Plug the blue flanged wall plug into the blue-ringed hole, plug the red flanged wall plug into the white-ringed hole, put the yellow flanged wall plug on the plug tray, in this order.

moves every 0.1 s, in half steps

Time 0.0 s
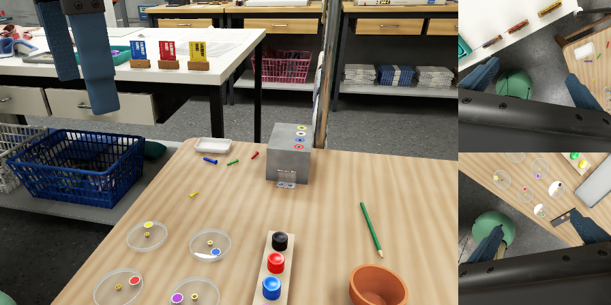C529 R470521322500600500560500420110e380444234 L455513492500600500560500420110e338475538

R496496500 L496496500
hold
R498500500500502500500
R500504500502504502500
R500508500506508502500e520534497
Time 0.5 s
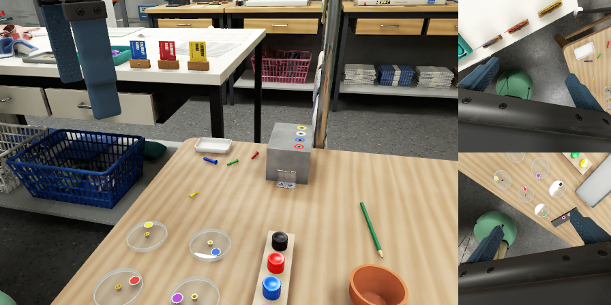C529 R471522322499600501558502418110e381445234 L455513492500600500560500420110e338475538

R502512500506510504500e520542493
R504516500508512504500e526546497
R506522502510516506500e526552495
R506526504510518508500e530562495
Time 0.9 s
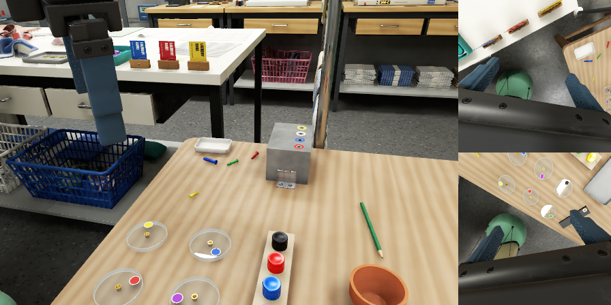C529 R472527322495600508548510413110e382452232 L455513491500600500560500420110e338475538

R506532506512520511500e532566497
R510534510511522512500e536570500
R509536516511522512500e538574502
R511540522513524515500e540580504
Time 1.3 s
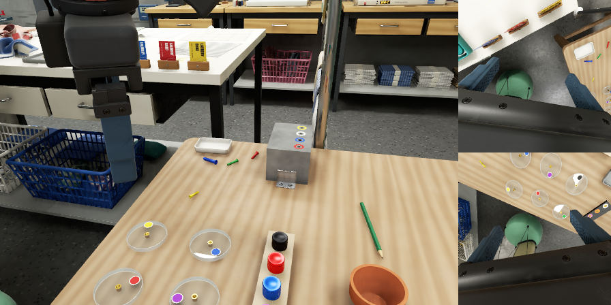C529 R475536325487597519531522408110e386463231 L455513492500600500560500420110e338475538

R511542528513524517500e542582508
R513544535511524518500e549584516
R512548543511526520500e551588520
R514546549511526520500e551586524
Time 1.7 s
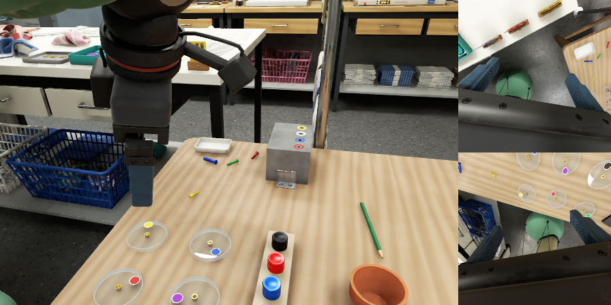C529 R478547333478592532508534406110e394479233 L455513492500600500560500420110e338475538

R514544555511524520500e555584530
R513540563509522522500
R513538573507522524500
R511536577505520524500
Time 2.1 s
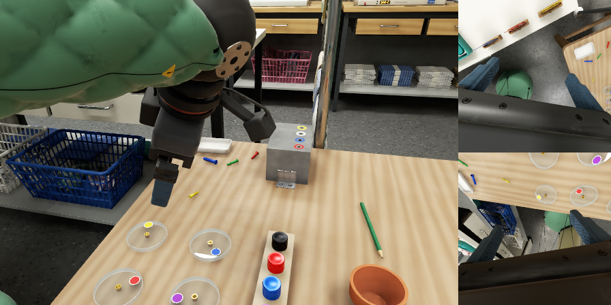C529 R482556348468585542486539409110e404493239 L455513492500600500560500420110e337475538

R511532581503518524500e564564557
R510528587503518526500e567554567
R512522599501520526500e569554575 L496496500
R510520601497516526500e567550579
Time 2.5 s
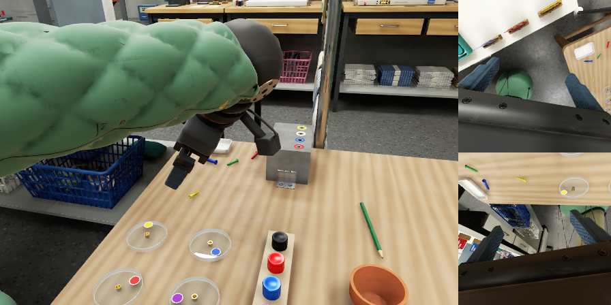C529 R485563367458577547466535413110e416504251 L455513492500600500560500420110e338475538

R506514592497514524500e563538579
R506506592495514520500e559528579
R504502588493512518500e557522580
R502496584493510518500e553512578
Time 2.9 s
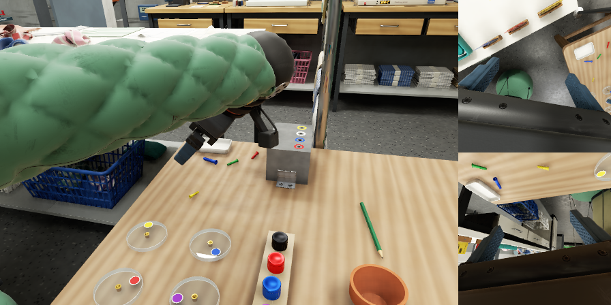C529 R487565387450572548453525415110e427509265 L455513492500600500560500420110e337475538

R503494582493510518500e551510580
R503490578491510514500e547504578
R501488572491508512500e543498576
R501486566491508512500e541498576
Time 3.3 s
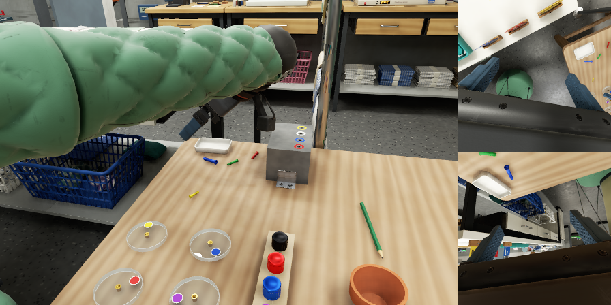C529 R488563404445569547445513417110e436508279 L455513492500600500560500420110e338475538

R500486558492506510500e535496570
R498486552492506508500e529496561
R498486548492506506500e526494557
R498486540492506506500e524496555
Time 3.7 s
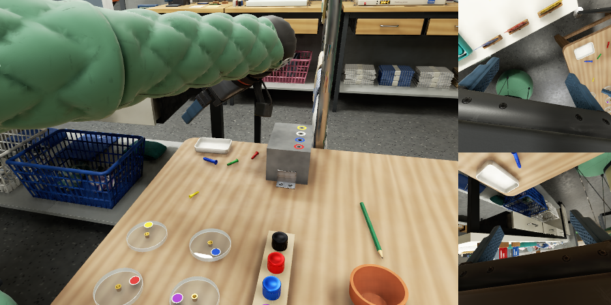C529 R489561415443568545441504419110e441506290 L455513492500600500560500420110e338475538

R499486534494504504500e520496549
R499490526496502502500e516500543
R499490518498502502500e513502535
R498492510498502502500e511500528
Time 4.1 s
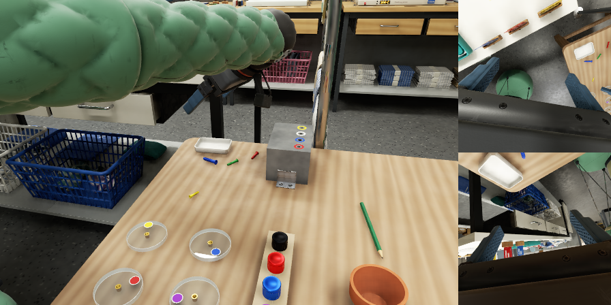C529 R489560420442568544440500420110e444503295 L455513492500600500560500420110e338475538

Re509508524
R498496502
R498496502
hold
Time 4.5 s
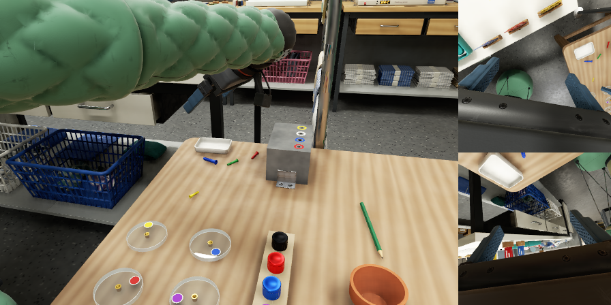C529 R489560421442568544439500420110e444503296 L455513492500600500560500420110e338475538

hold
hold
R496494500
R494492500
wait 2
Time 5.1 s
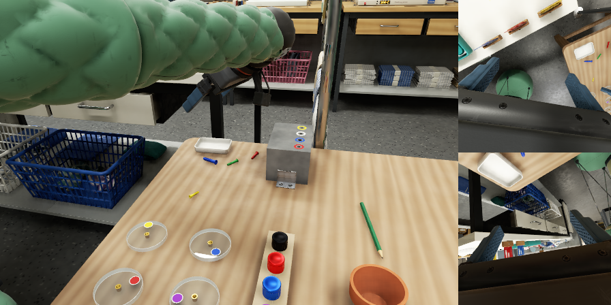C529 R489559421442568544439500421110e444503295 L455513492500600500560500420110e338475538

hold
R496502500498500498500
R496510500496500496460
R498526500496500494460
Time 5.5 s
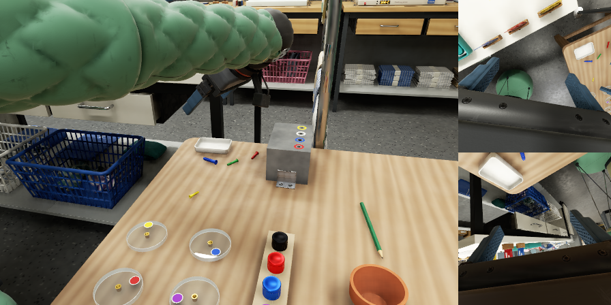C529 R489561421443570543439500421109e444503295 L455513492500600500560500420110e338475538

R496546502496500494460
R496564502496500494460e509522528
R498574500496500496460e509524530
R498576500496500496464
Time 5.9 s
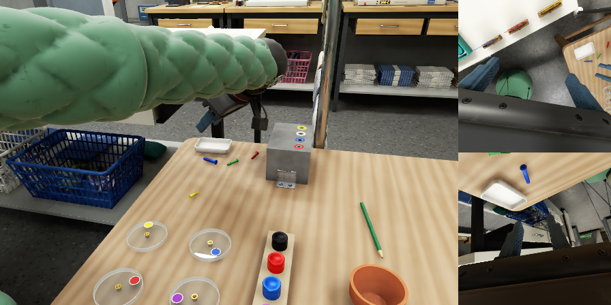C529 R488577421446573541439500420028e444507298 L455513492500600500560500420110e338475538

R498570500
R496550500
R496530500
R498510500
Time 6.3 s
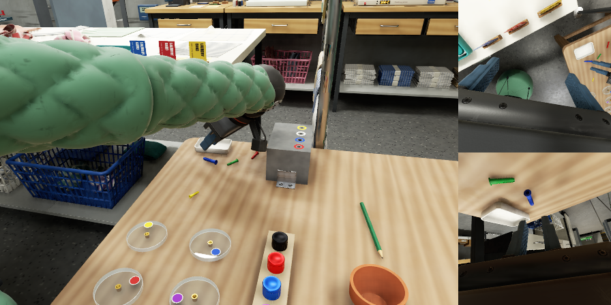C529 R488587421446574541439500420023e445511299 L455513492500600500560500420110e338475538

R498500500498500498500
R498496500
hold
R498498500
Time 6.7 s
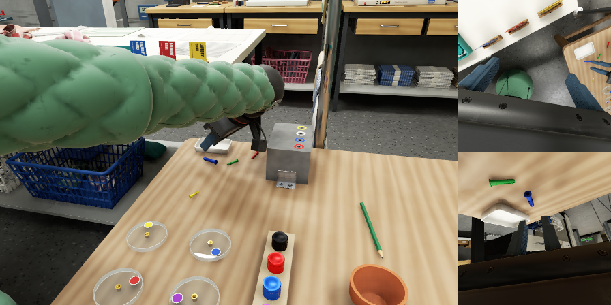C529 R488587421447575540439500420023e445511299 L455513492500600500560500420110e338475538

R498506500
R498514500
R498526500
R498534500e505520526
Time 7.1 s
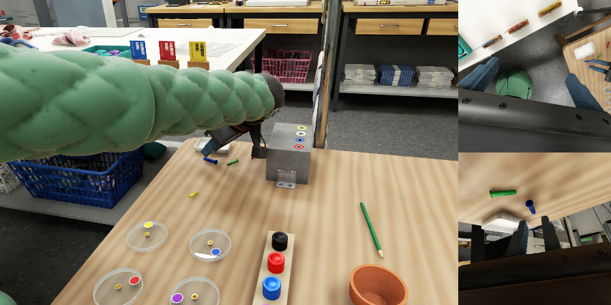C529 R489592421447575540440500420023e445513300 L455513492500600500560500420110e338475538

R498530500e505518526
R498520500e505516524
R496512500
R496504500
